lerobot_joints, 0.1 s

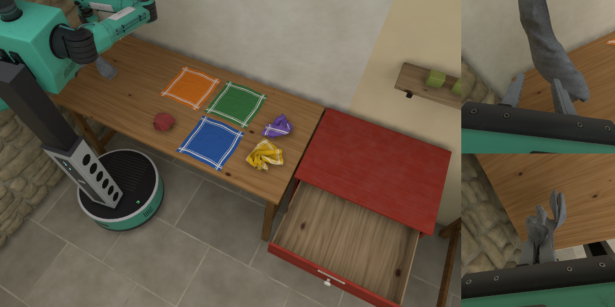R joints 77 11 -93 101 -107 77 -69, 484 97 1175, 5 17 -98, -33 -93 -17, 5. L joints -40 8 -10 116 156 -7 170, 373 171 1035, 95 -26 -15, -30 -79 -54, 44. Torso joints 938. Base. Camera -707 -1181 2385, 48 20 -85, 33 -94 -4
{"right_j1.pos": 76.6, "right_j2.pos": 11.2, "right_j3.pos": -93.1, "right_j4.pos": 101.1, "right_j5.pos": -107.2, "right_j6.pos": 77.4, "right_j7.pos": -69.2, "right_grip.pos": 5, "left_j1.pos": -40.3, "left_j2.pos": 8.0, "left_j3.pos": -9.8, "left_j4.pos": 116.0, "left_j5.pos": 155.7, "left_j6.pos": -6.9, "left_j7.pos": 170.5, "left_grip.pos": 40, "t1.pos": 937.8, "forward.pos": 0.0, "left.pos": 0.0, "turn_left.pos": 0.0}

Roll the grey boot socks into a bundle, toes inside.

{"right_j1.pos": 76.8, "right_j2.pos": 12.6, "right_j3.pos": -93.1, "right_j4.pos": 103.4, "right_j5.pos": -106.7, "right_j6.pos": 79.8, "right_j7.pos": -62.9, "right_grip.pos": 0, "left_j1.pos": -40.3, "left_j2.pos": 7.9, "left_j3.pos": -9.8, "left_j4.pos": 116.0, "left_j5.pos": 155.6, "left_j6.pos": -6.8, "left_j7.pos": 170.4, "left_grip.pos": 40, "t1.pos": 937.8, "forward.pos": 0.0, "left.pos": 0.1, "turn_left.pos": 0.0}
